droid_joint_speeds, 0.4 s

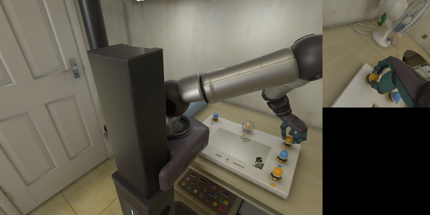R joints 65 68 53 97 72 -67 -58, 496 -319 73, 1 1 -100, 11 -99 -1, 18, tips 15 29 124, 23 62 124, 6 62 125, -10 43 56, -22 42 51. Torso joints 707. Base. Camera -315 -300 606, 64 59 -49, 65 -75 -5

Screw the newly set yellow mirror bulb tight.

[-0.33, 0.30, 0.06, -0.91, 0.85, -0.88, 1.00, 0.97, 0.000, 0.000, 0.000, 0.000, 0.000, 0.000, 0.000, 0.000, 0.000, 0.000, 0.000, 0.000, 0.000, 0.000, 0.000, 0.001, 0.000, 0.000, 0.000]
